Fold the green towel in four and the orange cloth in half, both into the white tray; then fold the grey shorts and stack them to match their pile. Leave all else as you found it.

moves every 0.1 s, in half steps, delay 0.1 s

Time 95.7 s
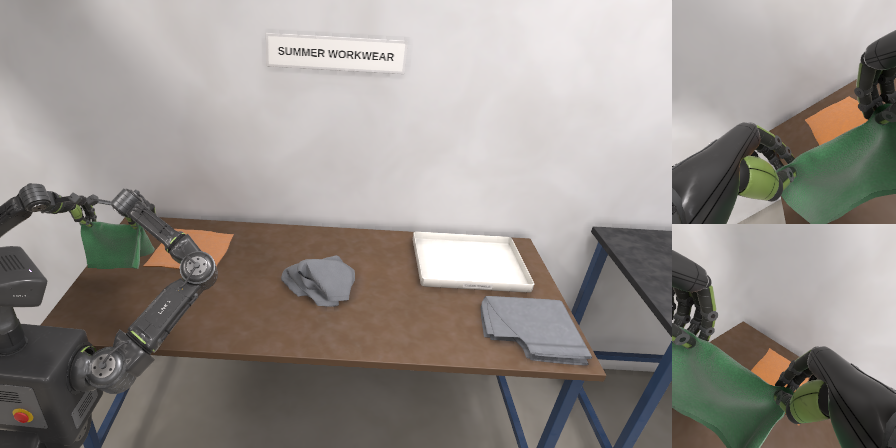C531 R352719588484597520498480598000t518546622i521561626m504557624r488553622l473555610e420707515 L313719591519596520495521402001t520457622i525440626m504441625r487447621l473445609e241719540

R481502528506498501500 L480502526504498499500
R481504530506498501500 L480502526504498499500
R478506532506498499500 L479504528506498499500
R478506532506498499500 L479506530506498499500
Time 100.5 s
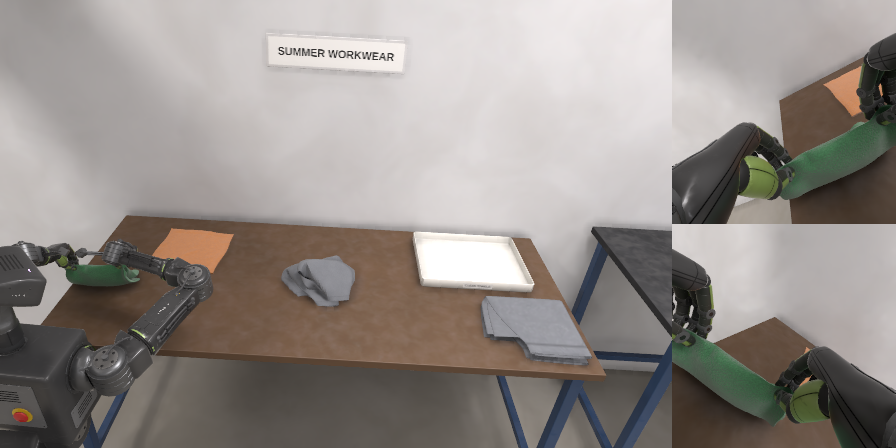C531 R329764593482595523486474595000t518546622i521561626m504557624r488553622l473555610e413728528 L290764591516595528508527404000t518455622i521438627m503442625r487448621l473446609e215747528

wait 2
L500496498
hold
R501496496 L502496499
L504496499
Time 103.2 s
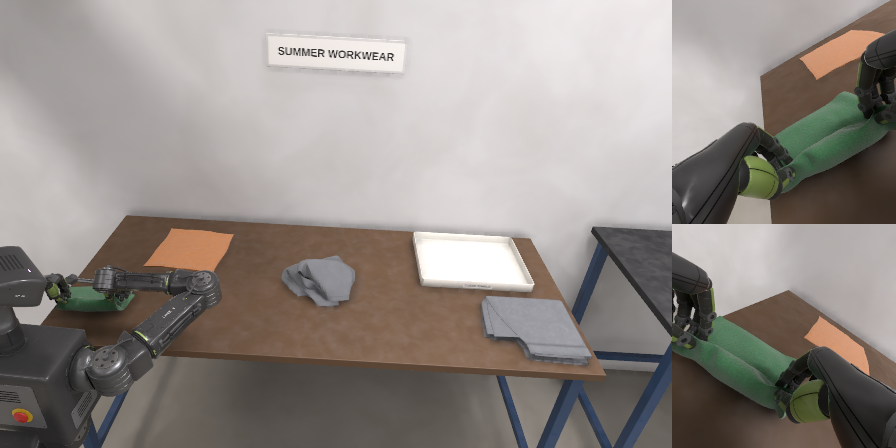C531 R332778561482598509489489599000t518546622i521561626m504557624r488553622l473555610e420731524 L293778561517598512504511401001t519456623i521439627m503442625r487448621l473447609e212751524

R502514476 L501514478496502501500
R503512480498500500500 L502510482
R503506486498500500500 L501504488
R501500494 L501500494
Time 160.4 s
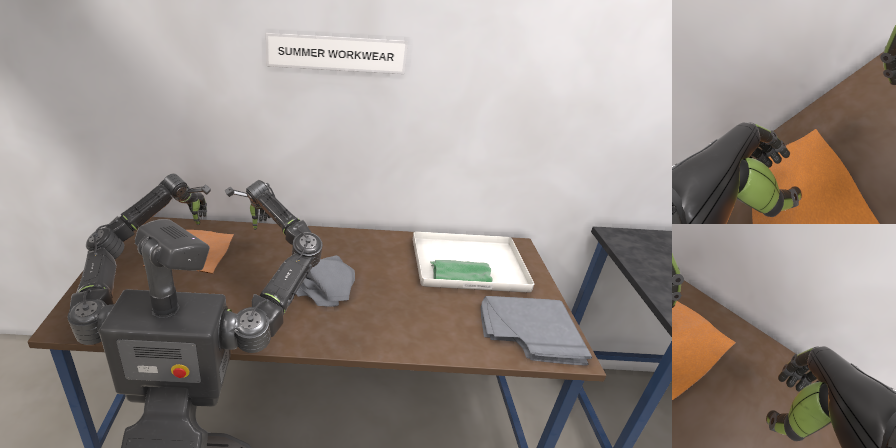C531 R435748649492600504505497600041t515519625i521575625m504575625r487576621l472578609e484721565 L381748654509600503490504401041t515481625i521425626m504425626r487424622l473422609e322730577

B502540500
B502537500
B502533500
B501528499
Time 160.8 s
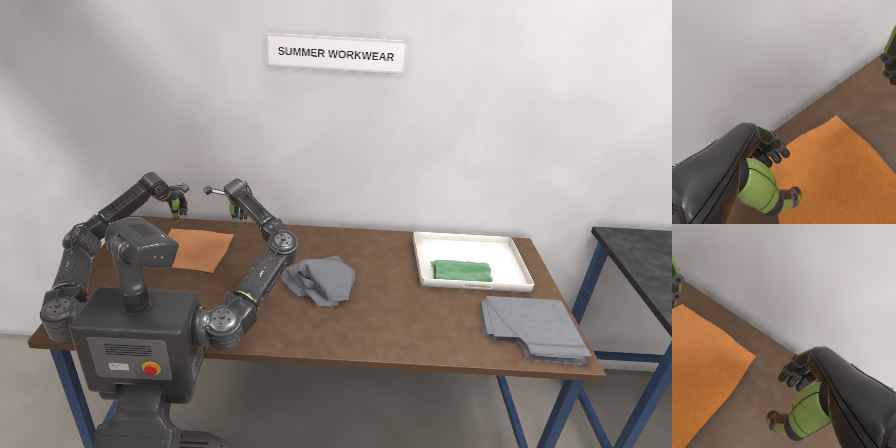C531 R418748650492600504504497600041t515519625i521575625m504575625r487576621l472578609e468721567 L364748655509600503490504401041t515481625i521425626m504425626r487424622l473422609e306730578

B501523499
B501519500
B501515500
B501510500
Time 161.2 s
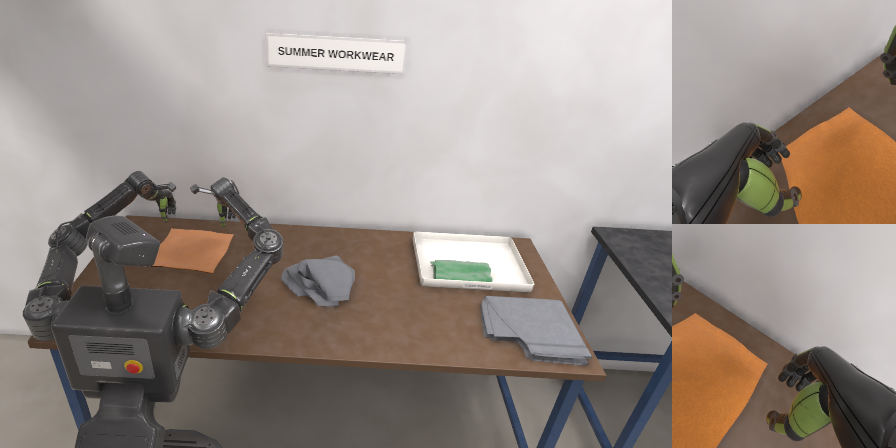C531 R408748651492600504505497600041t515519625i521575625m504575625r487576621l472578609e459721567 L354748656509600503490504401041t515481625i521425626m504425626r487424622l473422609e298730579

B500505500
hold
hold
hold
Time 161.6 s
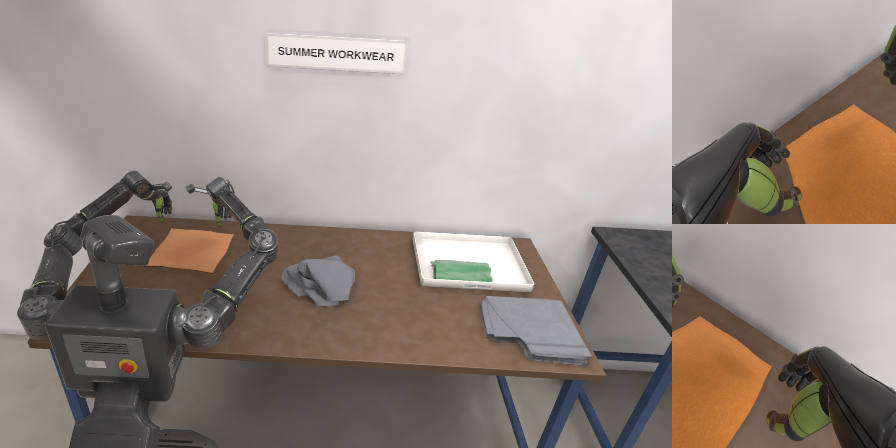C531 R406748651492600504505497600041t515519625i521575625m504575625r487576621l472578609e458721567 L352748656509600503490504401041t515481625i521425626m504425626r487424622l473422609e296730579

hold
hold
hold
hold
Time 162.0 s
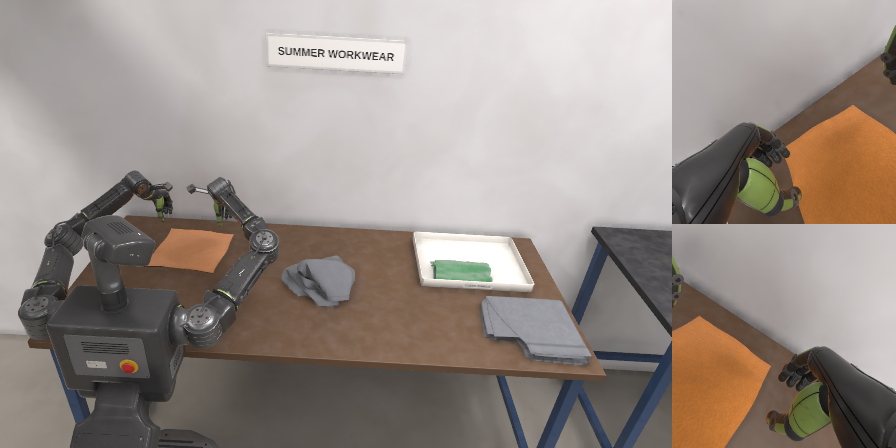C531 R407748651492600504505497600041t515519625i521575625m504575625r487576621l472578609e458721567 L352748656509600503490504401041t515481625i521425626m504425626r487424622l473422609e296730579

R499500498 L499500498
R494516501 L497516503
R487534505 L494534509
R481548510500502500500 L493548513
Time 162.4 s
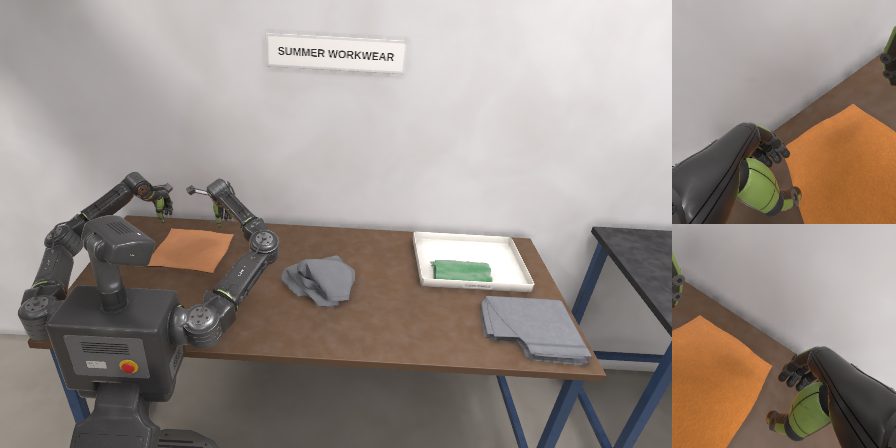C531 R406752651492600504505497600041t515519625i521575625m504575625r487576621l472578609e457723568 L352752657509600503490504401041t515481625i521425626m504425626r487424622l473422609e296732579

R479554512 L492554515500502500500
R479558510500502500500 L491558514
R477560509500502500500 L490560516498502500500l500501500
R477560509500504500500 L490560516
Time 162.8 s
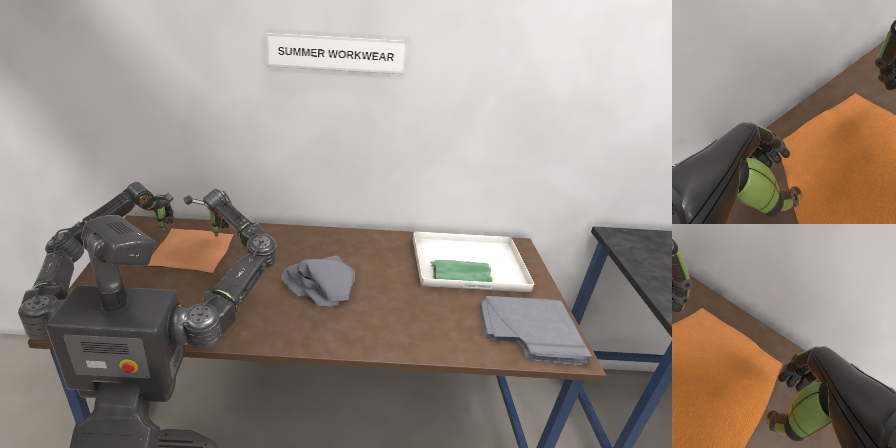C531 R401765654492600503506497600041t515519625i521575625m504575625r487576621l472578609e455729571 L350765660509600502489503401041t515481625i521425626m504425626r487424622l473422609e295739579

R479558510e478522513 L492558515
R484554509500502500500 L493554513500500500500
R486548507498502501500 L494548509500502500500
R490540506 L497540505
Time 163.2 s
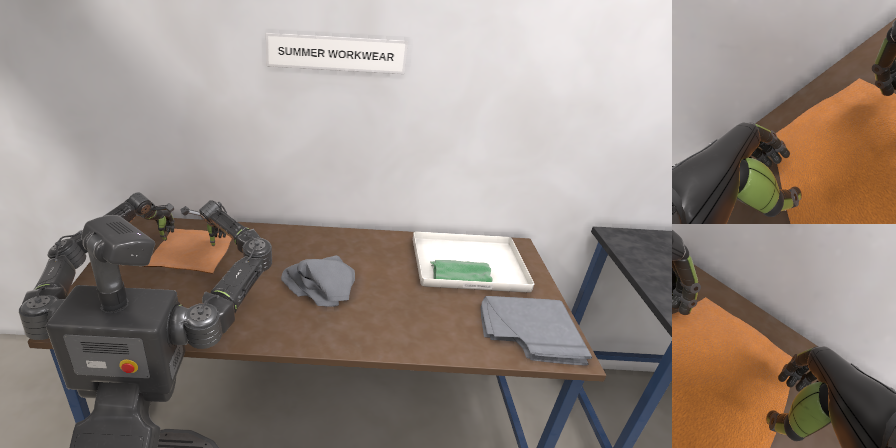C531 R397777656491600502508498600041t515519625i521575625m504575625r487576621l472578609e451734573 L349777663509600501487502401041t515481625i521425626m504425626r487424622l473422609e295746579

R493532503500502500500 L497532503
R496526499 L498526501500500500500e502508500
R499522498 L500522500
R500518500 L499518498
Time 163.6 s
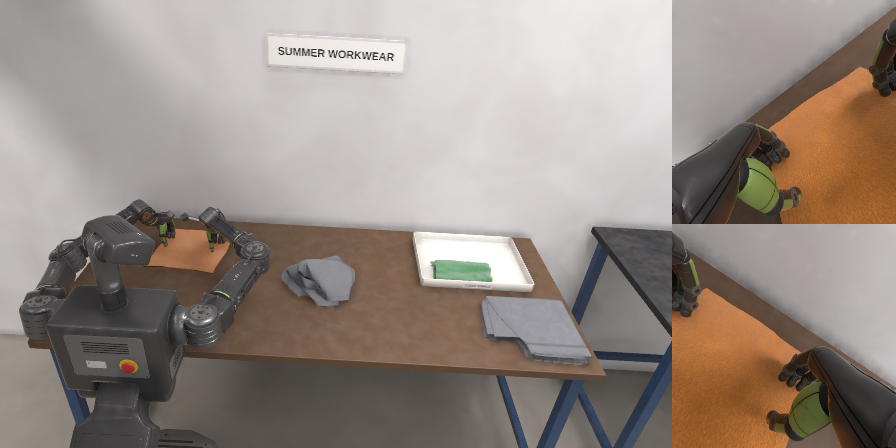C531 R396784657491600502509498600041t515519625i521575625m504575625r487576621l472578609e450737573 L348783664509600501487502401041t515481625i521425626m504425626r487424622l473422609e295748579

R500514500 L500516498
R500512498 L500510500
R500508498 L500506498
hold
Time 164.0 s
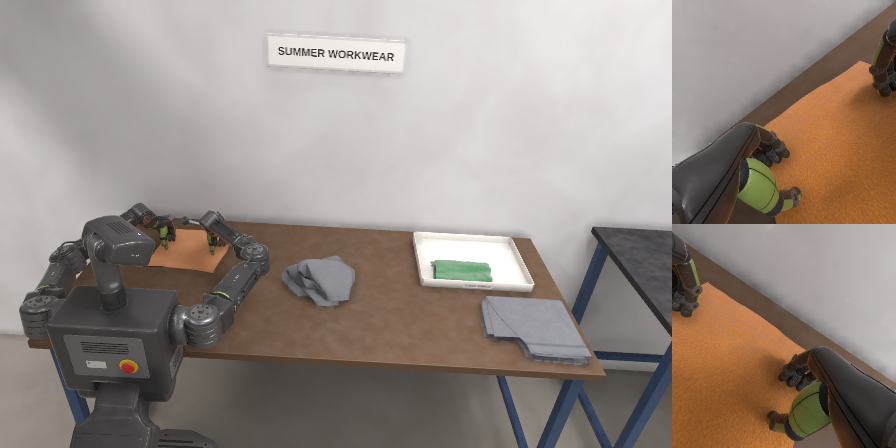C531 R396786657491600502509498600041t515519625i521575625m504575625r487576621l472578609e450739574 L348786664509600501487502401041t515481625i521425626m504425626r487424622l473422609e295750579

R500500498 L499500498
hold
Rt499499500m500500501 Lm500500499
hold
hold
Lm501500500
hold
L500500498
Lt499501499m500501500
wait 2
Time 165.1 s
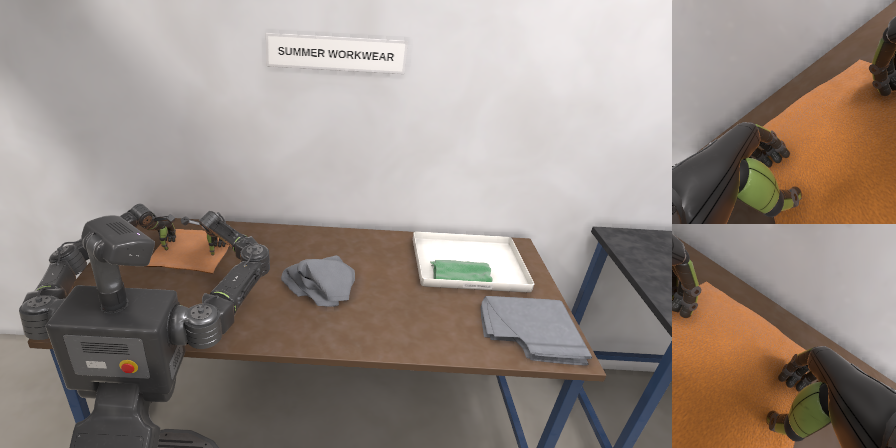C531 R396786657491600503509498600041t515519624i521575625m504575626r487576621l472578609e450739574 L348787664509600501487502401042t515482624i521425626m504425625r487424622l473422609e295750579

hold
L500500498m499500501
L500502498
R500502498 L500504498t499500501
Rt499500500m500499500r500496500l500496500 Lt500497501i500503500m500502500r500503500l500502500
Rt500511498i500495499m500497499r500494500l500494500 Lt501489499i500507499m500503499r500507500l500507500
Rt501523494i499489498m500493498 Lt502475494i499514497m500507498r500507500l500507500
Rt503535488i499482496m500490497r500497500l501497500 Lt504463487i499520494m501512497r500506500l500506500
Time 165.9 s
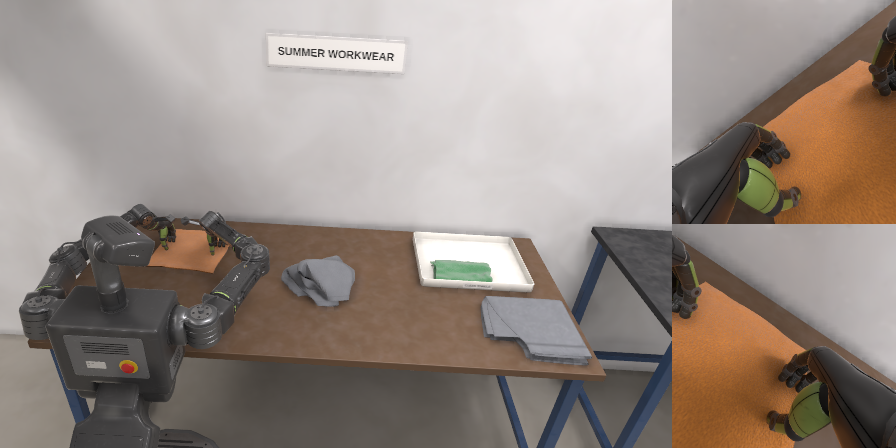C531 R396787657491600503509498600034t515524624i521572625m504573625r487572621l472573609e450739574 L348787664509600501487502401032t515476624i521430625m504428625r487429622l472427609e295750579

Rt504533486i499481495m500489497r500496500l501497500 Lt503468486i499519494m501512497r500505500l500505500
Rt503522490i500486496m500490498r500495500l500495500 Lt502484494i500512497m500509499r500506500l500506500
R501498496502502500500t502511496m500492499r500494500l500494500 Lt501491497i500510498r500506500l500506500
Rt501506498i500488497r500495500l500494500 L499502498t501493498i500509498m500503501r500506500l500506500
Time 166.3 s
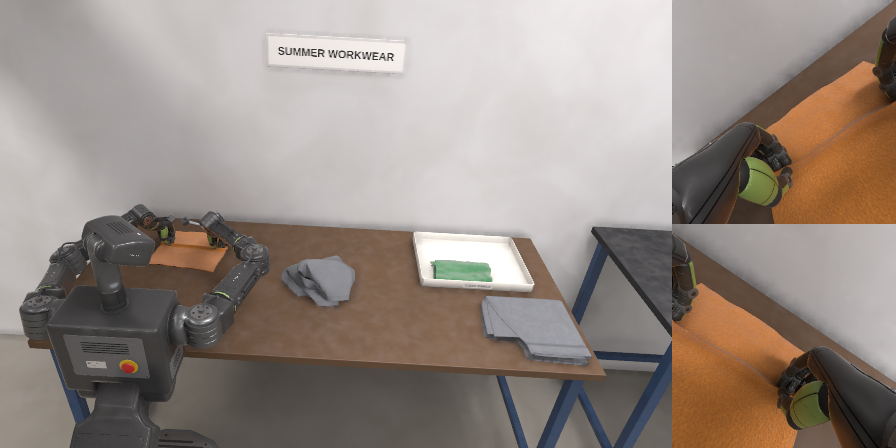C531 R396787657491600503509498600000t517551616i521562623m504563623r488565621l472569609e450739573 L348787665509600501487502401001t517456619i521439623m504439622r487436622l472434610e295750579

R500498498t500504499i499489497m500495499r500495501l500494500 Lt500496499i500509498r500506500l500505500
Rt500502501i499490498m500496500 L499502498500500500500t499499501i500507499l500504500
Rt500504499i499489497m500495499r500497500l500497500 Lt499498500r500503500
Rt501506498i500488496m500495499r500497500l500497500 Lt500493498i499509498m500503500r500502500l500502500
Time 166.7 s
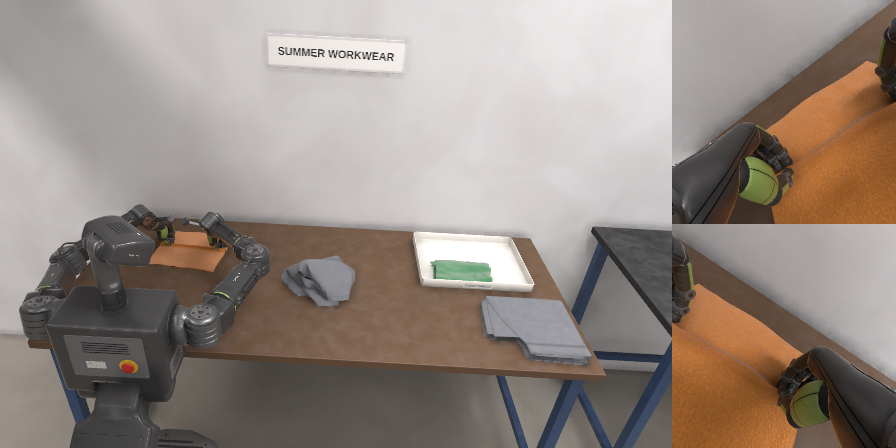C531 R396787657491600503510497599000t517549618i520561624m504560624r488560622l472562609e450739573 L348787665509600502487503401002t517457621i521440625m504441623r487442622l472440610e295750579

Rt501510496i500487496m501494499r500497500l500497500 L500502498500500500500t500490496i499511497m500504500r500503500l500502500
Rt501512495i500486495m501494498 Lt501483492i499515494m500506498l500502500
R499500498502500499500t502517491i499483493m501492497l500498500 Lt502478489i500518493m500507498r500503500l500502500
Rt502521488i499480492m500490496r500498500l500498500 L499504498500500500500t503473485i500520491m500508497l500502500
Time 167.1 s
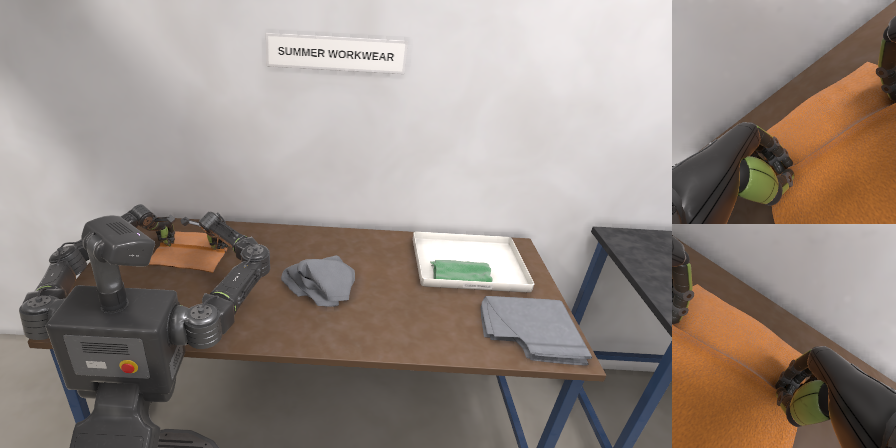C531 R396787657491600504510497599000t517549619i521560625m504558624r488556622l472559609e450739573 L349787665509600502487503401000t517458621i520441625m504444623r487445622l472443610e295750579

Lt503472485i499521491
Rt503522487i499479491m500490496l500498500 Lt503471484i496521491m500508497r500502500l500502500
Rt502522487i498477490m501491497r500498500l500498500 L499502498500500500500t504472484m501509497
Rl500498500 Lt505472483i495520491m501510496r500502500l501503500
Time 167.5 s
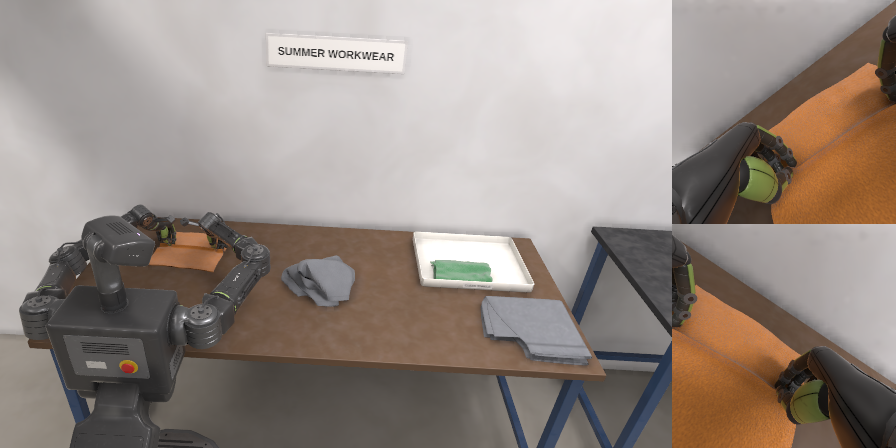C531 R396787657492600505510496599000t518552618i521560625m504554623r488554622l472556609e450739573 L349787665509600502487503401000t514455621i522443625m504445624r487447622l472445610e295750579

Rr500498500 Lt507472483i499523490r500502500
Rt503522486i498476490m500491496l501498500
Rt503523486r500499500 Lt507471483
Ri497476489r500499500 Li499523489m501511495r500501500
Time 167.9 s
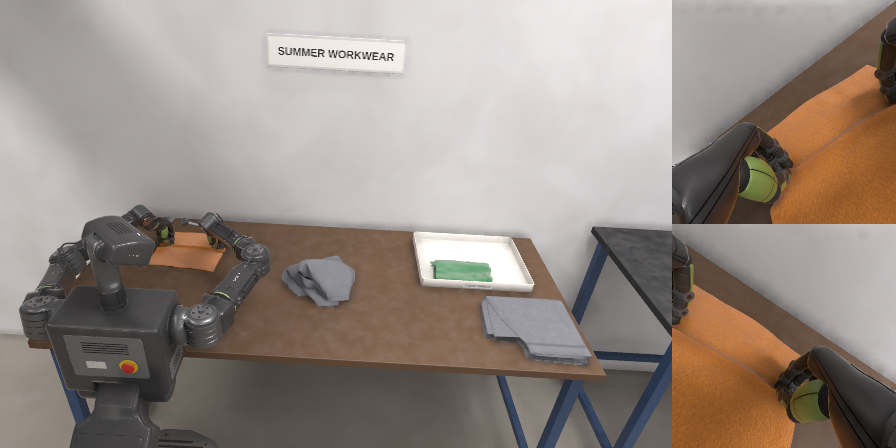C531 R396787657492600504510496599000t519553618i524559626m504552623r488552622l472554610e450739573 L349787664509600502487504401000t513455621i520443625m504445624r487449622l473447610e295750579

Rt501523486i494477490m501493497r500498500l500498500 Lr500501500l500501500
R500500498t502523485m501492497
Ri496477489
Rm501492496r500499500
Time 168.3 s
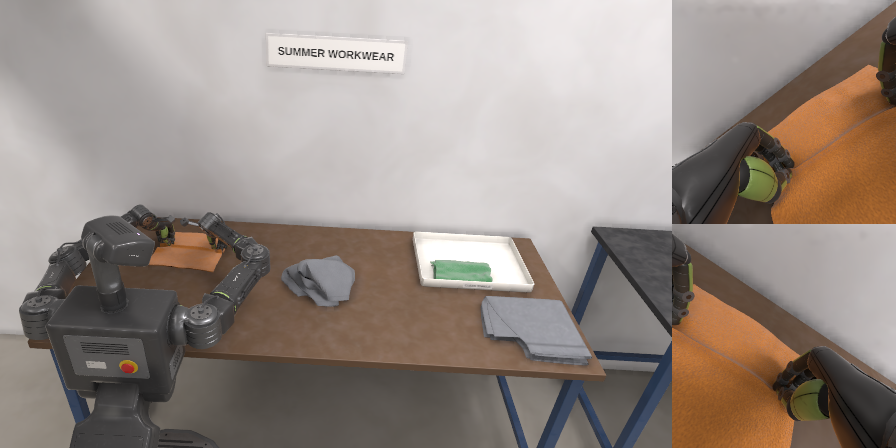C531 R396787657492600504510496599000t515556618i523555625m504548622r488550621l472552610e450739573 L349787665509600502487504401000t514455621i522444625m504444624r487449622l473448610e295750579

Ri496478490l500499500 Lr500501500
Rt505520487
Rt505517489i498480491m501497498l500500499 Lt505473485i497521490m500510495r500500499l500499500
Rt503504498i498488495m500502500r500503500l500504500 Lt503486494i498513495m500506498r500497500l499496500
Rt501485505i499500499m500509503r500508500l500509500 Lt501504502i498501499m500498500r500492500l501494499
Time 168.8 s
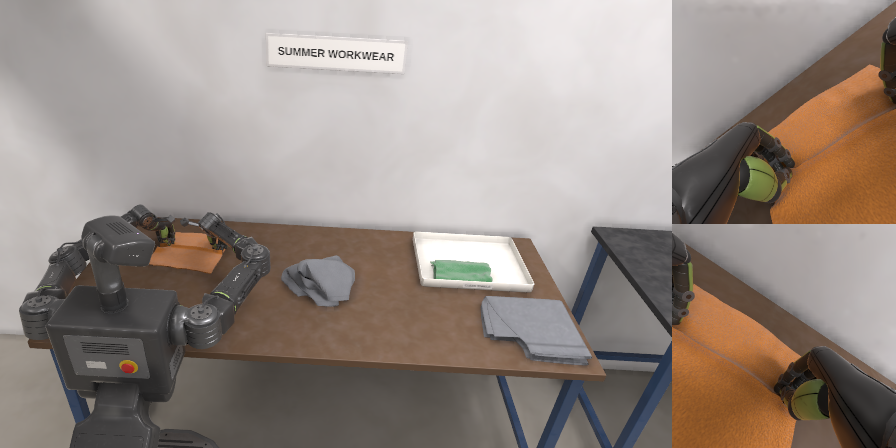C531 R396787657492600504510496599000t514556618i521557626m504548622r488550621l472552609e450739573 L349787665509600502487504401000t515455621i524444625m503444625r487449621l473447609e295750579

Rt501479507i500503500m499511503l500507500 Lt500511504i498497500m501496501r500491500l500493500
Rt500477506i499505499m500513503r500509500l500509500 Lt501516504i498494500m501493501r501490500l500494500
Ri500505500m500511502r500507500 Lt501515503i499494500m500493501r500493500l499493500
R500500500498500500500t500487502i500508500m501511502r500508500l500507500 Lt500515501i499492500m500490501r500494500l500492500
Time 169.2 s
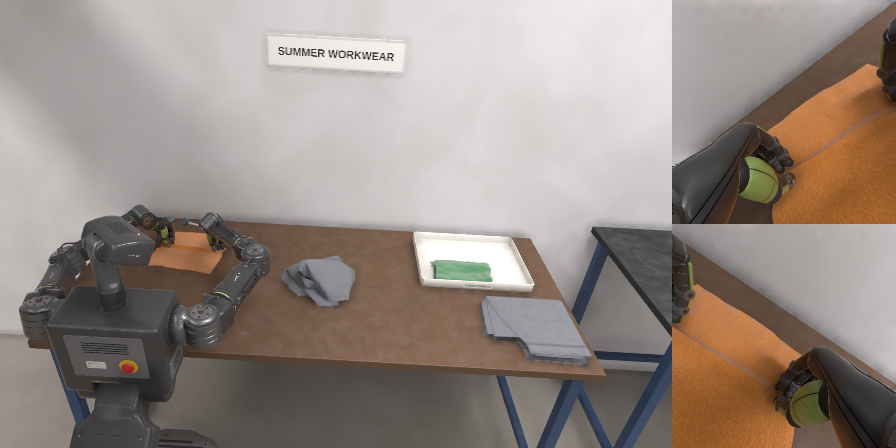C531 R396787657492600504510496599008t515537623i521561625m504559624r488560621l472563609e450739573 L348787665509600502487504401012t516466624i521438625m504440625r488438621l473439609e295750579

Rt500488501i500507500m501510501 Lt500513501m500492501
Rt500485501i500508500m501512501r500505500l500505500 L500504498498500500500t500513500i500496500m500491501r500496500l500494500
Rt500487501i500504500m500510501 Lt500510500m500493501
Rt500486501i500503501m500511502r500505500l500505500 Lt499512499i501497500m500490500r500495500l500495500
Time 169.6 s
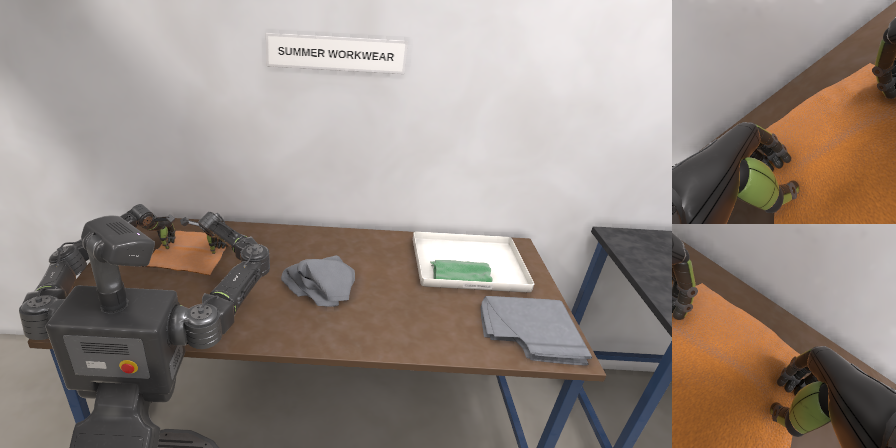C531 R396787657492600504510497599028t515526624i521569625m505569625r488567621l472569609e450739574 L348787665509600501487503401028t516476624i521433625m504432625r487433621l472431609e295750579

Li501496500
R499500498498498501500t500487500i500503500m499509500r500505500l500505500 Lt499511500i500493500m500489501r500495500l500495500
Rm499507500 Li500493500l500497500
Rt500488500i500504500m499509500r500505500l500505500 Lt500510500i500492500m500490501r500495500l500495500
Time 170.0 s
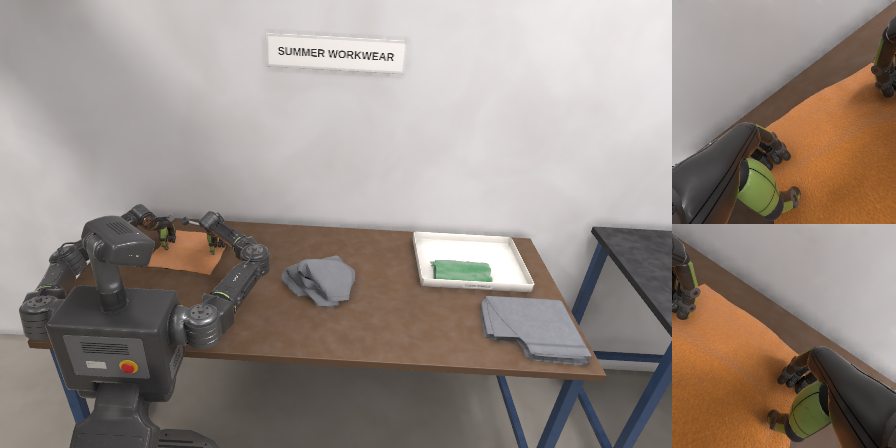C531 R396787657491600503509498600042t515516624i521571625m504576625r488572621l472574609e450739574 L348787665509600502487503401041t515482623i521427625m504424625r487428621l472426609e295750579

Rt500492500m500507501 L499502498498500501500t500509500i500493500r500495500l500497500
R500498498t500492500i500505500m500508501r500505500l500505500 L499500498500500500500t500511500i500495500m499491500r500495500l500496500
R500498498502500499500r500503500 Lt500505501i500499500m499494501r500500501l500501500
R500496498504500499500t500494500i500505500m500507501r500504500l500504500 L499498498504500499500t500503501r500501500l500501500
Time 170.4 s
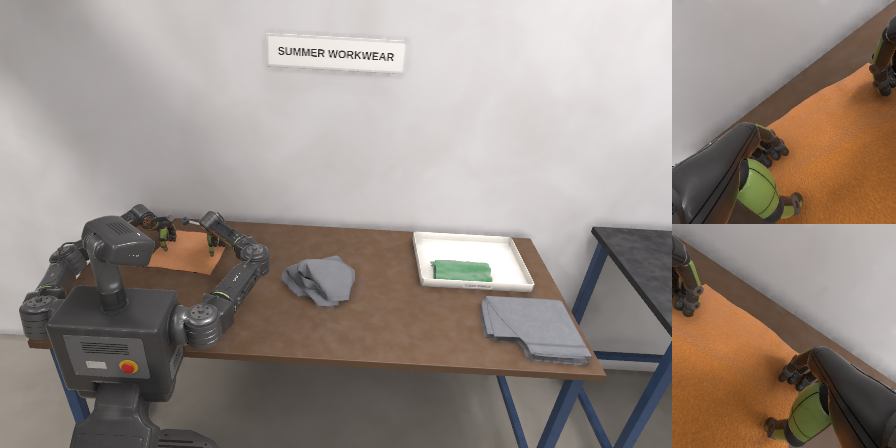C531 R396787657492600503509498600055t515510624i521576625m504582625r488577621l472579609e450739574 L348787664509600502487503401055t515489623i521421625m504418624r487424621l472422609e295750579

R499494498506500499500t500496500m500505500 Lt500495501i500502500m500501501l500501500
Rt500501500i500499500r500498500l500498500 L500496498504500501500t501484499i500507500m500505500
R499496498502500500500t500516499i500493499m500495499r500496500l500496500 Lt501475496i499512498m500508499
Rt502531496i500485498m500490499 L500498498t501480497m500507499r500503500l500502500
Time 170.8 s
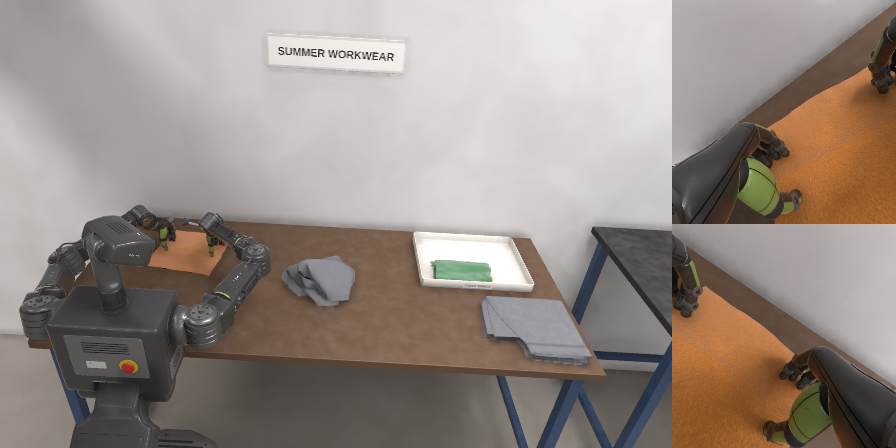C531 R396786657492600506509495599055t515511624i521576625m504586625r488577621l472579609e451739573 L348787664509600504487505401035t516475623i521429625m504422625r488425621l472423609e294751578

Rt503541490i500481496m500486498 Lt500492499m500506500r500506500l500506500
Rt502527493i500485497m500489499r500495500l500495500 Lt500502501i500502501m500505500r500507500l500507500
Rt498479504i500514502m500502501r500504500l500504500 Lt499505501r500506500l500506500
Rt498466507i500521503 Lt499505501m500502500r500505500l500505500
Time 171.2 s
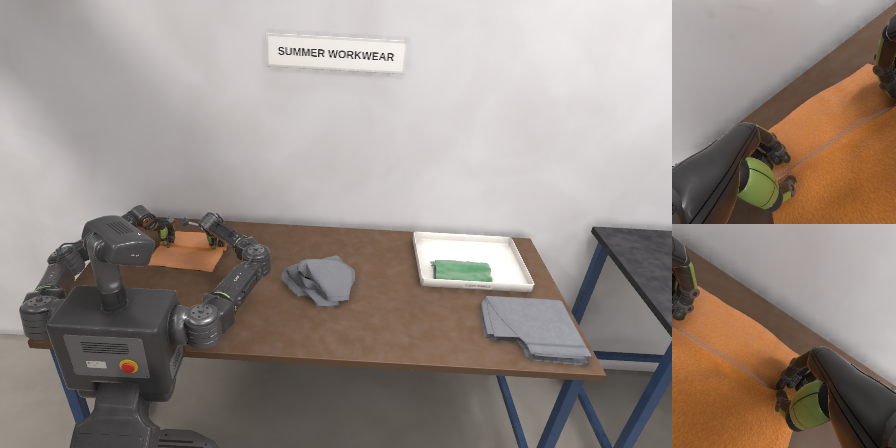C531 R396786657492599506509495599012t517541619i521563623m504573624r488574621l472576609e451739573 L348787664509600504487505401022t516469622i520434624m504429625r488432621l472430609e294751578

R503496497t498469505r500506500 Lt500504501
Rt500489500i500506500 Lt500504501
Rt500498500m500501500 Lt500503501i501499500r500501500l500501500
Rt500501500i500499500 Lt500503501i501499501
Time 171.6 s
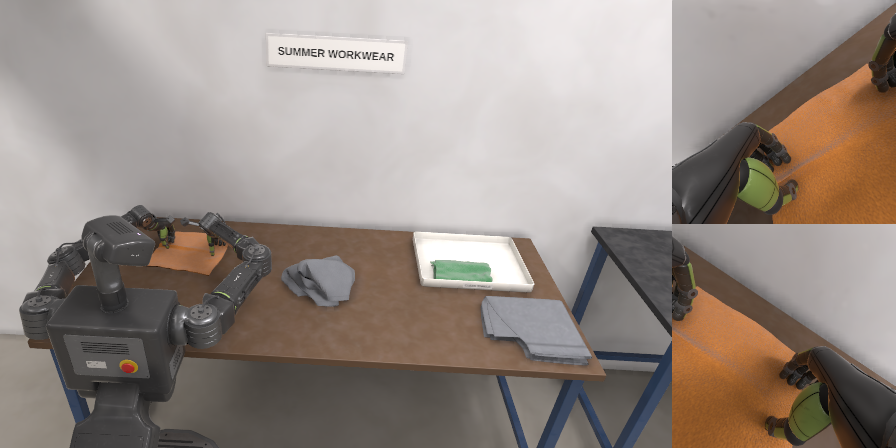C531 R396786657492599506509495599051t515513624i521580625m504579625r488580621l472581609e451739573 L348787664509600504487505401027t515474624i521434625m504429625r488436621l472434609e294751578

Rt500501500
Rt500501500 Ll500501500
R499496496 L499494496m500501501r500501500
R497492493 L499490496
R498488489 L497488493
R499490487i500501500m500501500r500501500l501501500 L497488493498500500500l500501500
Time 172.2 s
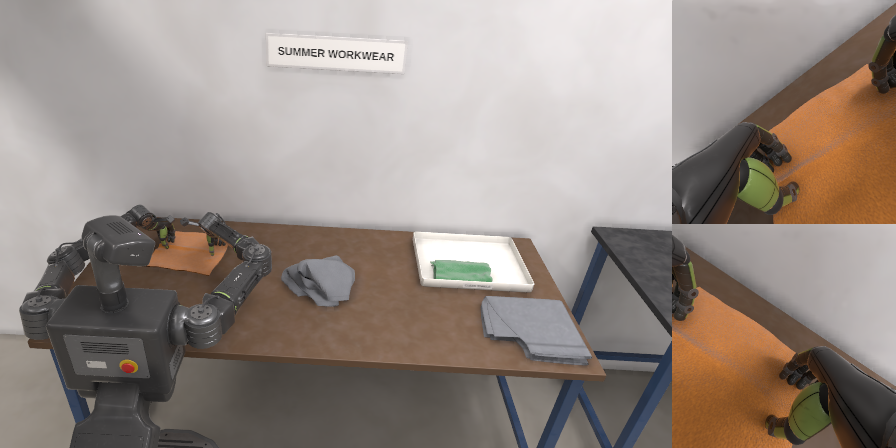C531 R396785656492599506509495599050t515514624i521579625m504579625r488580621l472581609e452738573 L348786664509600504487505401028t515475624i521433626m504430626r488437621l472434609e293750578

R497494485498500500500e502492499 L496492491t500503500i500497500m500498500r500496501l500497500
R497498485t500499500l500501500e502490499 L498498489t500504501i500495500m500497500r500492501l500492500
R497498487e505498497 L496500489t500511501i500487500m500490500r500488500l500487500
R498498489e505500497 L498500491t500510500r500489500l501488500
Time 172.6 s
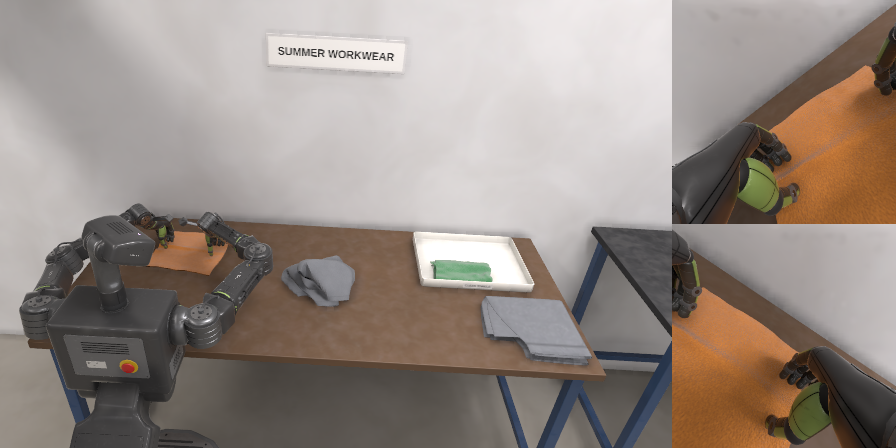C531 R396784654492600505509496599051t515514624i521580625m504580625r488580621l472582609e453737572 L348785662509600503487504401035t515478625i521430626m504428626r488431622l472429609e292750578

Re500500500 Lr500490500l501491500
L501500496r500494500l500495500
R499498498
hold
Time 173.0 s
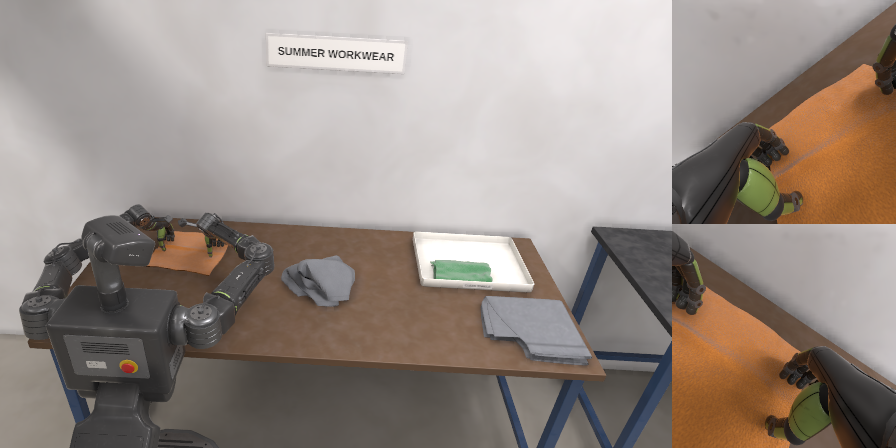C531 R396784653492600505509496599052t515513624i521580625m504580625r488580621l472582609e453737572 L348785662509600503487504401052t515487624i521420626m504420626r488420622l472418610e291750578

hold
R500500498 L500500498
R500504498 L500504498
R500506498 L500506500
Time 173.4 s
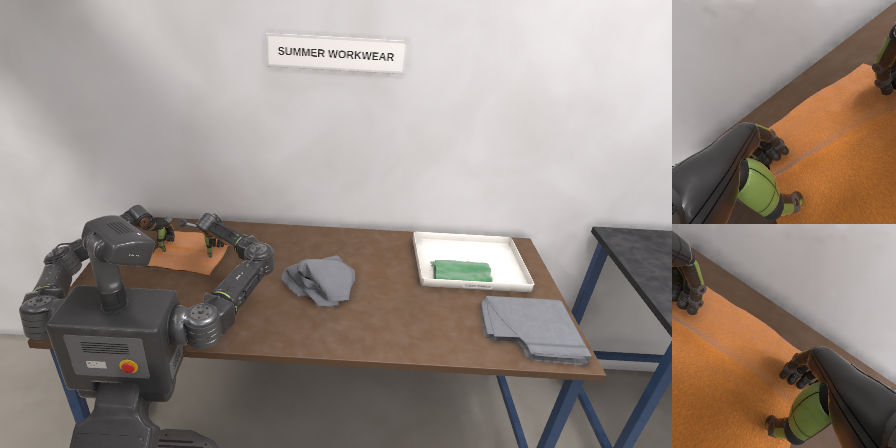C531 R395785653492600505509496599052t515513624i521580625m504580625r488580621l472582609e453737572 L348786662509600503487504401052t515487624i521420626m504420626r488419622l472418610e291751578

R500506500 L500506500
R500506500 L500506498
R500506498 L500506498t500499500
L499506498
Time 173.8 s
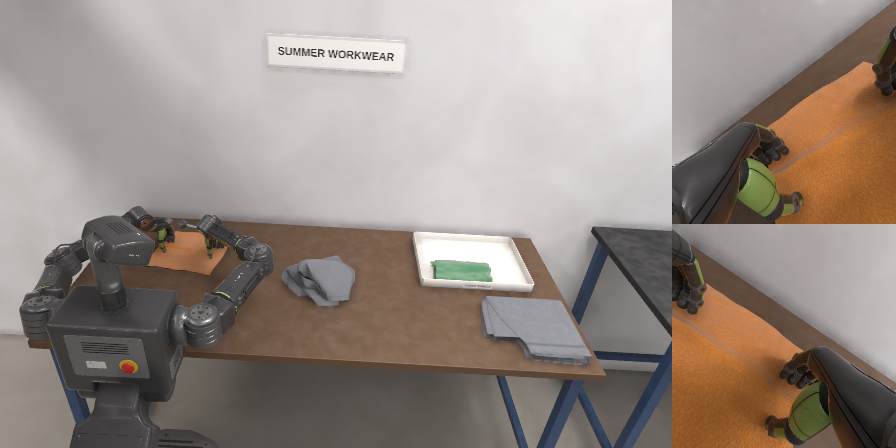C531 R395786653492600505509496599052t515513624i521580625m504580625r488580621l472582609e453738572 L348787662509600503487504401052t515487624i521420626m504420626r488419622l472418610e291751578

hold
hold
Rt500501500r500496500l500496500 L500506498i500501500r500505500l500504500
Rt500512499i500494500m500497500r500494500l500494500 Lt500488499i499506499m500503499r500506500l500506500
R500502498502500500500t502527495i500486498m500493499r500495500 L500506498502500500500t502473495i499514498m500508498
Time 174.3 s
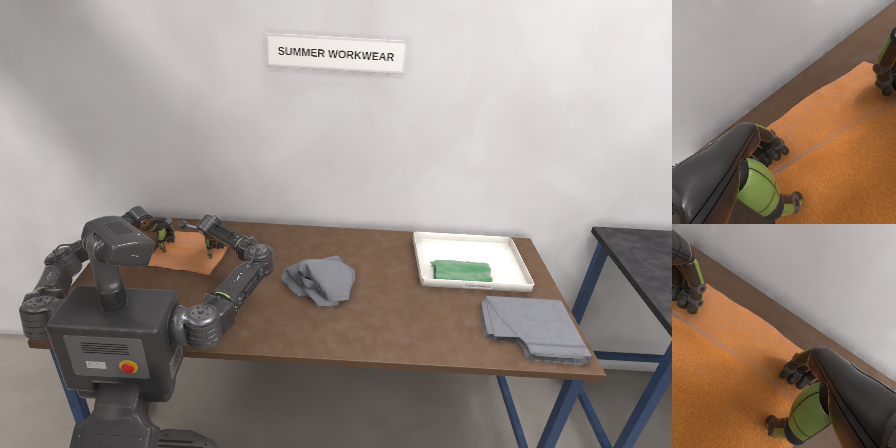C531 R395787653492600505509496599049t515515624i521579625m504580625r488577621l472579609e453738572 L348787662509600503487504401050t515486624i521422625m504420625r488423622l472421610e292751578

Rt503540488i499479496m500488498r500497500l500497500 Lt503460488i499521496m500512497r500503500l500503500
Rt503536486i499479495m500486497r500495500l500495500 Lt503464486i500520495m500513497r500505500l500505500
Rt502519493m500488498r500492500l500492500 Lt502480492i500515496m500512498r500508500l500508500
Rt500504500i500491498r500491500l500491500 Lt500494499i500509498m500507500r500509500l500509500
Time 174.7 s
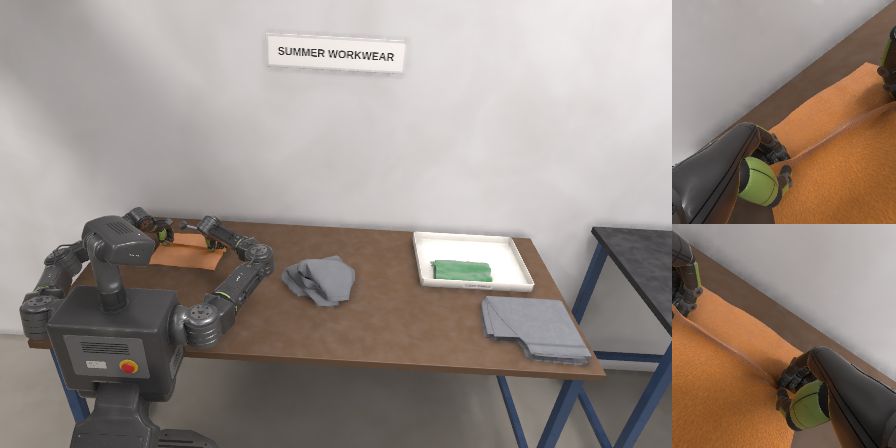C531 R395787653492599506509495599001t517549616i520564623m504565623r488571621l472572609e453738572 L348788662509599504487505401003t517453617i521436623m504434622r488430622l472428610e291752578

Rt500499502i500492499m500497501r500493500l501493500 Lt499501502i500507499m500504501r500507500l501507500
Rt499494503i500495499m500499501r500497500l501497500 Lt499505503i500506499m500502501r500506500l501506500
Rt499487505i500499500m500501501r500501500l500501500 L499502498500500500500t499506504i500505500m500502501r500504500
R500502498502500500500t498482506i501504501m500503501r500502500l500503500 Lt499507503i500502500m500500501r500501500l500501500
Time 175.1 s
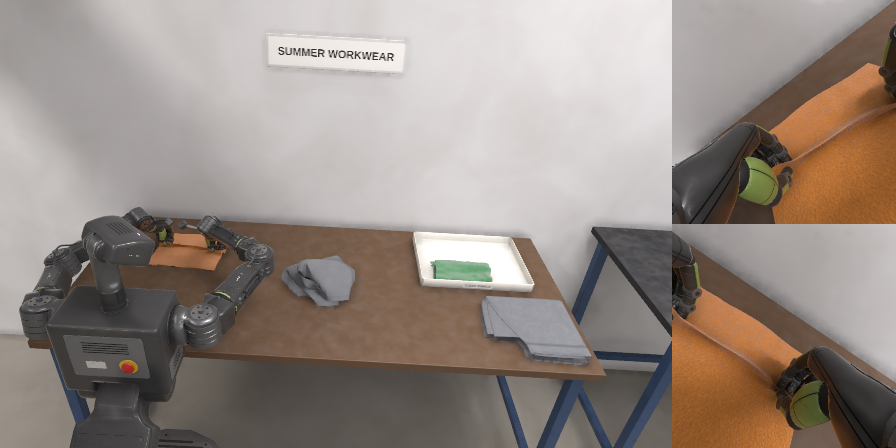C531 R395787653492599506509495599005t516542620i520561624m504563624r488565621l473566609e454738572 L348787662509599504487506401005t517458620i521439624m504437624r488438622l473436610e291752577

Rt499488505r500498500l500499500 Lt498512504i500495501m500497501r500499500l500499500
Rt500500501i500501501m500500501r500495500l500495500 Lt499504502i500498501m500499501r500502500l500502500
Rt501512497i500494499m500497500 L499504498500500500500t500495499i500503499m500501500
Rt503525490i499486496m500492498 Lt502481493i500511497m500505499
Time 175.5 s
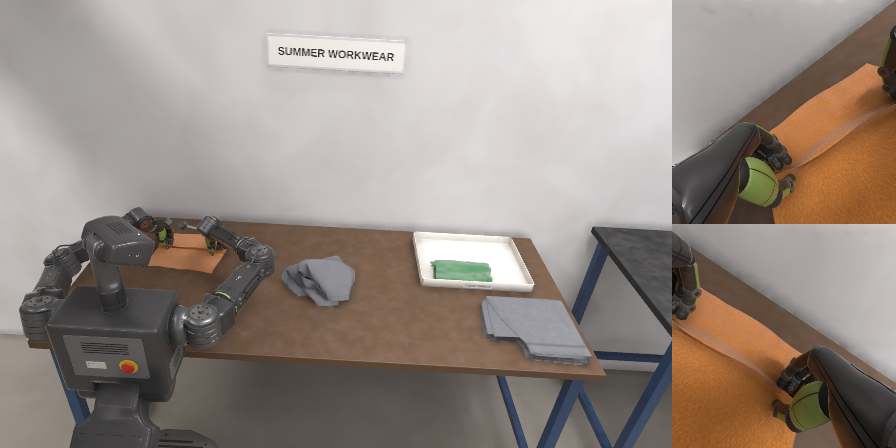C531 R395787653491599507509494599012t516537623i521563625m504564625r488562621l472563609e454738572 L348787662509599505487506401010t516463623i521438625m504437624r488439622l473438610e291752577

R498500500500500498500t504533483i499481493m501490496r500498500l500498500 Lt504471485i499516493m501508497r500502500
Ri499483493m501491497r500498500l500498500 L499502498500498500500t503472484i499516493m501509497l500501500
R500500498t503525485i499482493m500492497r500498500l500498500 Lt504472484r500502500
R500500498502500500500t503525485i500481493m500492497r500498500l500498500 L497502497500500500500i500517494m500507498l500501500
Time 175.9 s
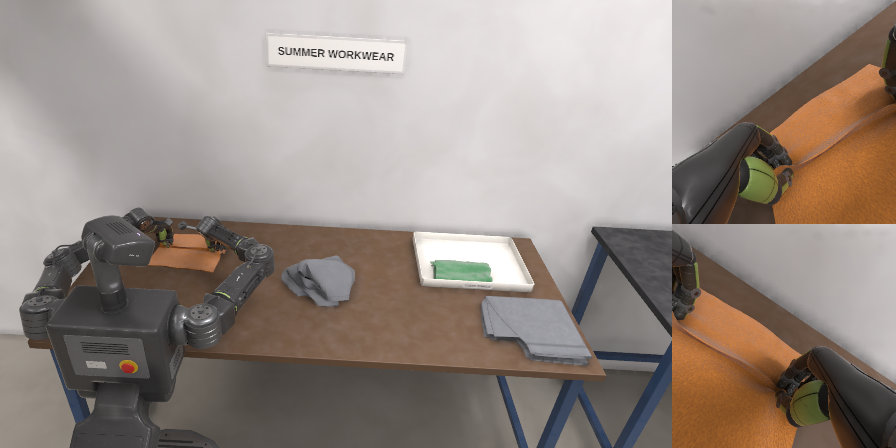C531 R395787653492599507509494599000t517546620i520561624m504560624r488559621l472561609e454738572 L348787662509599505487506401001t516456621i520441623m505440623r488441622l473439610e291752577

Ri500480492m500491497r500498500l500498500 Li500518493m500508497l500501500
Rt504526485r500498500l500498500 L499502498500500500500t504472484i499519493r500502500l500502500
Ri498480492m501492497r500498500l500498500 Lm500509497
Rt503527484i499479492m501492497 Lt503471483l500502500
Rm501491497r500499500l500498500 L499504498500500500500i498520492r500501500
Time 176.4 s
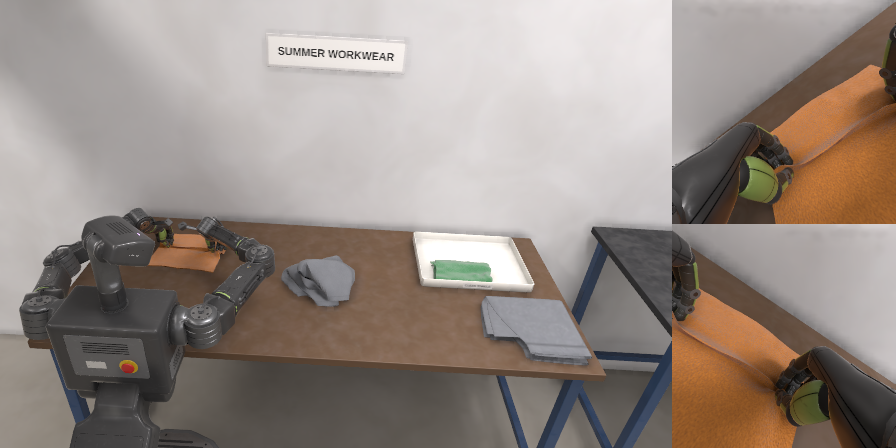C531 R395787653492599508509493599000t517547620i520561625m504558624r488556621l472558609e454738572 L348787662510599506487507401000t516456621i521441624m504441623r488443622l473441610e291752577

Ri499478491r500499500 Lt504470483m501509497r500501500l500502500
Rt501528483m500492497r500498500 Li500521492r500501500
Rl501499500 Lr500501500
Li501522491m501510496
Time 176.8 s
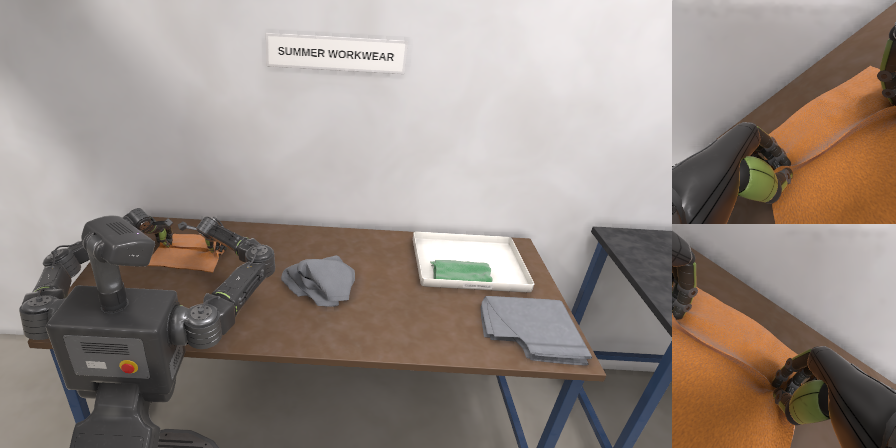C531 R395787653492599508509493599000t521547620i528559625m504554623r488554621l472557609e454738572 L348787662510599506487507401000t517456621i521440625m504441624r488444622l473443610e290752577

Rt500528483m500494497l500499500 L499504498t503469482r500502500l500501500
hold
Rl500499500
Rm501494497r500499500 Lm500510496
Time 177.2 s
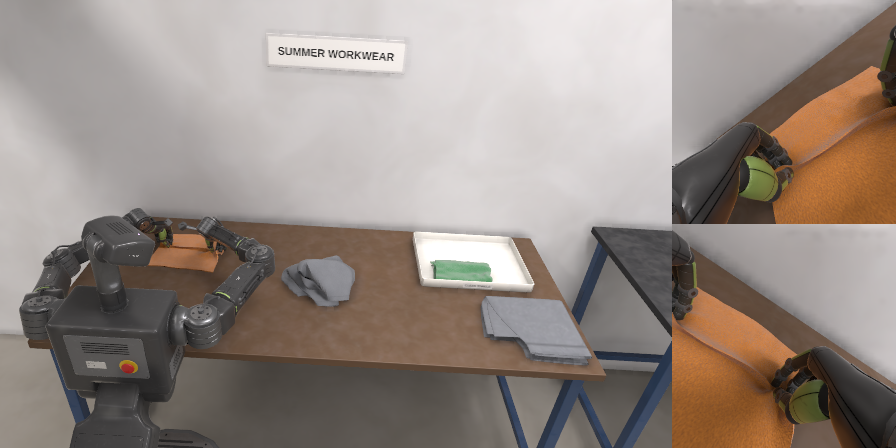C531 R396787653492599508509493599000t521548621i528559625m504553623r488553621l472555609e454738572 L348787662510599506487507401000t516455622i520440625m504442624r488445622l472444610e290752577

Rt500528483 Li500523490
R499500498
R499498498 L499502498
Ri491478491m500493497 L499500498
R499494498 L499498498
R500492498i494477490 L499494498
R502488499t503527483i501474489l500499500 L499490498
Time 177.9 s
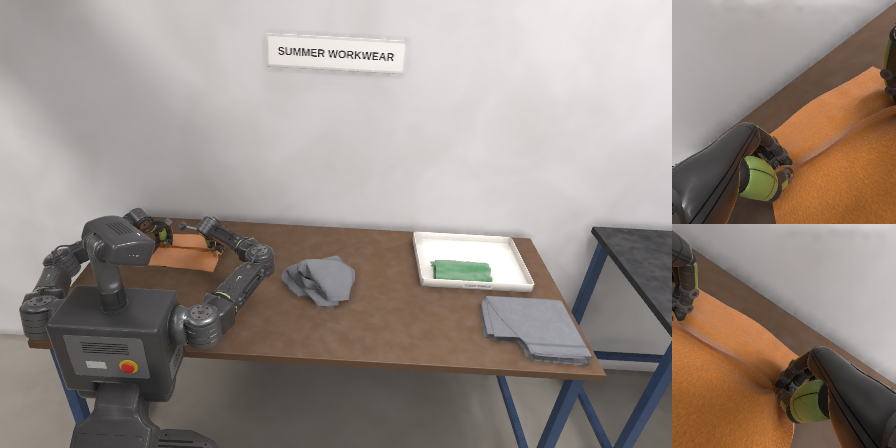C531 R395786653492599508509493599000t518549620i519562626m504553623r488553621l473555609e454738572 L348787662510599506487507401000t516455622i520440625m504442624r488446622l472444610e290752577

R500484498t502527483i499474489 L499486498
R499480498r500499500 L499482498
R500478498 L499478498502500500500t504469481
R500470498502500500500 L499470496
